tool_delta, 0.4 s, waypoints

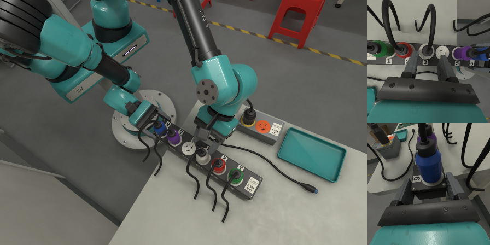R -176 625 275, 79 25 -56, -58 0 -81, 70. L -19 541 185, -40 79 -46, -75 0 66, 44. Camera 671, -14 90 42, 99 15 0

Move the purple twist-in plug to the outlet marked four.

R500500500500500500486 L504605494502499497503
